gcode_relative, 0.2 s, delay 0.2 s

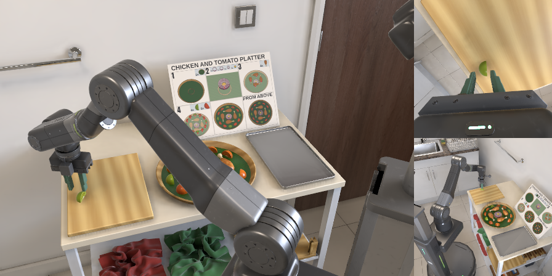R 705 -58 63, 0 0 -100, -93 -37 0, 33. Base. Camera -109 560 866, 41 -72 -56, -87 -49 -1

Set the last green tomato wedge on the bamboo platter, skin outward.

G91 G1 X0.7 Y-1.1 Z-15.3 A0.0 B0.0 C-0.5 S33.3
